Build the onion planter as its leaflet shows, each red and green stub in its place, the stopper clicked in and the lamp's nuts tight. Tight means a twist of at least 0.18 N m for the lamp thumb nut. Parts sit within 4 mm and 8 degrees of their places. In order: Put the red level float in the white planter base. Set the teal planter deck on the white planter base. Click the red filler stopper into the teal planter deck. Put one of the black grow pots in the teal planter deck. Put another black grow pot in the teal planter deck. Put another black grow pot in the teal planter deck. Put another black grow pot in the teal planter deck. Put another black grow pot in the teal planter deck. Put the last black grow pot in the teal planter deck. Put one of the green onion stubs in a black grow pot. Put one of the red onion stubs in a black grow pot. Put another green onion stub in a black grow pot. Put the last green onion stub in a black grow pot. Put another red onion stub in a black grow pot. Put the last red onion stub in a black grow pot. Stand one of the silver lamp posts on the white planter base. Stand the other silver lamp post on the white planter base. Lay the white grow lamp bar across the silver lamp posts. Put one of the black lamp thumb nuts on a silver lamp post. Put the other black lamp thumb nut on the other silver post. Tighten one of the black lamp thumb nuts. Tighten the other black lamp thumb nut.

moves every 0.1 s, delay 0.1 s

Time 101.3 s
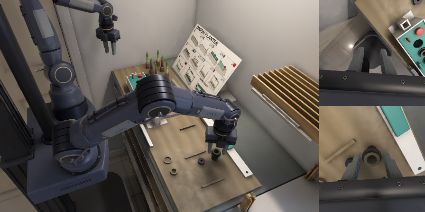C543 R556698397501600500599499488046e495598368 L433661526499600500592500460032e374568488

R499499500500500500460
R499499500500500500460
R499499500500500500460
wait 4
R499500500500500500460
R499500500500500500490
R499500500500500500490
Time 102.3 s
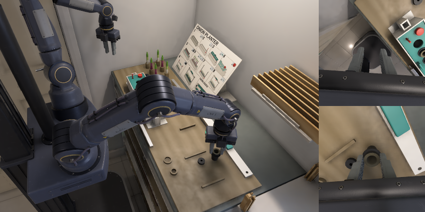C543 R556698397500600500599500488031e495598368 L433661526499600500592500460032e374568488

R499500499500500500490
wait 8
R499490501
R496480503
R489475512
R481477522
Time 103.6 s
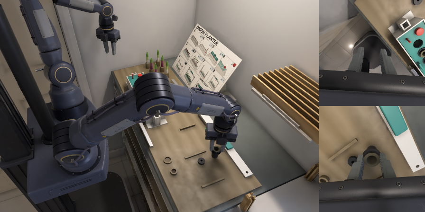C543 R555693398500600499599500488031e494596368 L434661526499600500592500460032e374568488

R473482533
R468486539
R466489541500501500500
R465489542
R465489541
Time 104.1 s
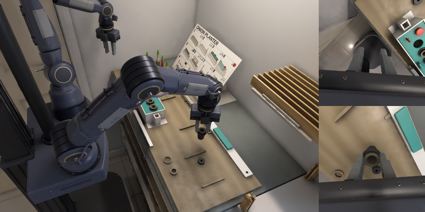C543 R540686417501600499599499487031e487588374 L433661526499600500592500460032e374568488

R465489542
R464489542
R464489542
R465490541
R465489542
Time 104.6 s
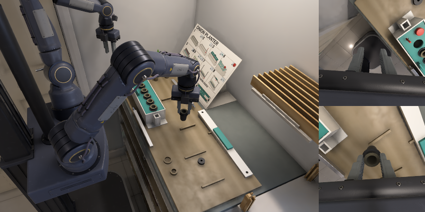C543 R523680439501600499599499487031e481584384 L433661526499600500592500460032e374568488

R466489541
R464489542
R465490541
R465489542501500500500
R465489541
